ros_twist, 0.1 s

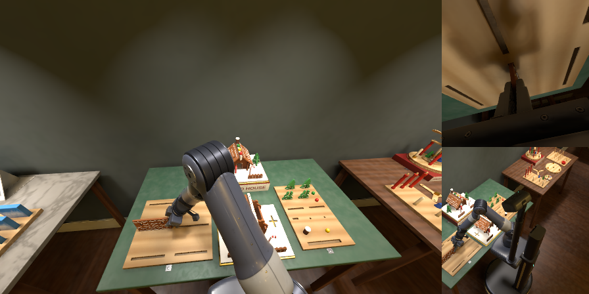R 416 358 65, 1 54 -84, -100 2 0, 7. Base. Camera 29 146 782, 81 -9 -59, -11 -99 0

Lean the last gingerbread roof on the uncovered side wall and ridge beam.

twist: {linear: {x: 0.001, y: -0.028, z: 0.186}, angular: {x: 0.06, y: 0.00, z: 0.09}}
gripper: {position: 0.000}
cmd_vel: {linear: {x: 0.000, y: 0.000}, angular: {z: 0.00}}
